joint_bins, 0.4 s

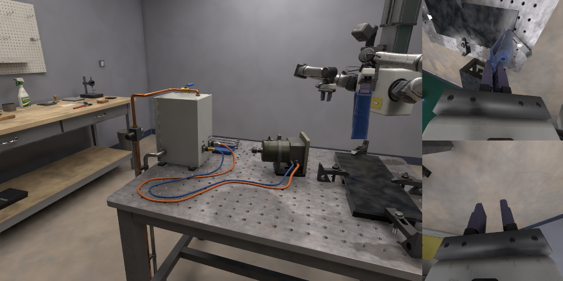R joints 104 38 -87 137 -74 90 66, 320 -115 173, 0 0 -100, 55 -83 0, 30. L joints 131 61 -105 126 100 -107 29, 399 322 280, 20 32 -93, -48 -79 -37, 6. Torso joints 282. Base. Camera 1330 1458 443, -14 -94 -31, -99 14 0

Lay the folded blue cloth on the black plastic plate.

128 127 128 128 128 128 129 82 128 129 128 129 128 128 128 1 128 125 130 128
